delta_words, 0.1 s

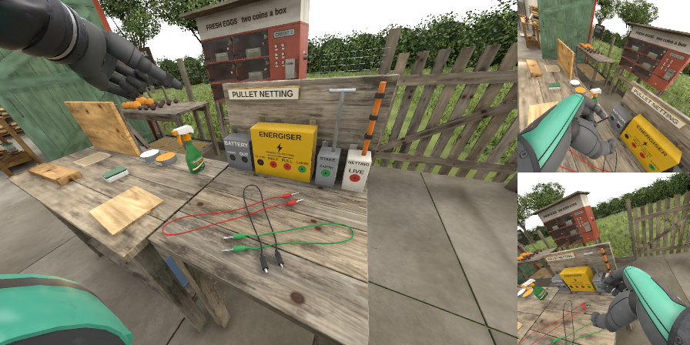R 275 41 168, -69 58 43, 51 -4 86, 46, tips 15 16 124, 21 77 126, 4 77 125, -12 77 122, -27 82 109. L -172 22 357, 56 60 58, 70 3 -71, 27, tips 15 -17 124, 16 -75 125, 6 -44 75, -10 -40 66, -21 -40 60. Base. Head 27 23. Camera 435, -5 55 83, 100 10 0

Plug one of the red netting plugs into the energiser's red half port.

R right 30 down 38 away 5 tipnear 2 ccw 2 tipright 2 close 19t500509500i500488500m500488500r500489500l500489500 L right 29 down 43 away 8 tipnear 2 cw 4 tipleft 2 close 11t500492500i500506500m500500499r500500500l500500500 B500500500
